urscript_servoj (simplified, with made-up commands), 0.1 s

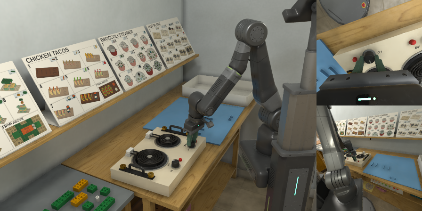R joints -101 29 112 -12 34 -114, 72 395 89, 10 11 -99, -71 70 1, 32. Torso joints 454. Base. Camera -1191 588 830, 92 -3 -39, -4 -100 -3
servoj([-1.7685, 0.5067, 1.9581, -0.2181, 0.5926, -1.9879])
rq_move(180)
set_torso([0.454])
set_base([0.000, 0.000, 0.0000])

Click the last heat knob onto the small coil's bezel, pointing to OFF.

servoj([-1.7711, 0.5061, 1.9623, -0.2340, 0.5946, -1.9726])
rq_move(150)
set_base([0.000, 0.000, -0.0002])
